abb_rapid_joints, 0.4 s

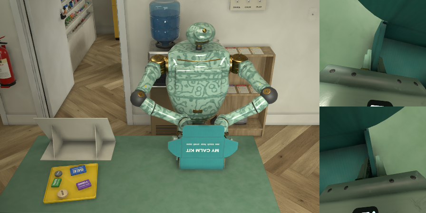R joints 83 23 -118 106 66 -88 124, 454 -117 813, 43 -13 -89, 2 -99 15, 18. L joints 85 28 -122 109 58 -74 125, 453 125 807, 42 1 -91, 0 -100 0, 9. Torso joints 343. Base. Camera 1961 -134 2002, -87 -5 -49, -4 100 -3
T_ROB_R: MoveAbsJ [82.8,23.3,-117.5,105.9,66.0,-87.7,123.9], vmax, fine, tool0;
T_ROB_R: g_MoveTo 17.6;
T_ROB_L: MoveAbsJ [85.2,28.1,-121.6,108.5,58.1,-74.2,124.6], vmax, fine, tool0;
T_ROB_L: g_MoveTo 9.3;
Set_torso [343.4];
Set_base [0.0,0.0,0.0];

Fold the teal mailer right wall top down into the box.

T_ROB_R: MoveAbsJ [80.8,21.0,-118.5,102.1,66.0,-88.5,124.2], vmax, fine, tool0;
T_ROB_R: g_MoveTo 15.4;
T_ROB_L: MoveAbsJ [84.5,28.0,-121.6,108.1,57.0,-73.4,124.6], vmax, fine, tool0;
T_ROB_L: g_MoveTo 8.0;
Set_torso [342.1];
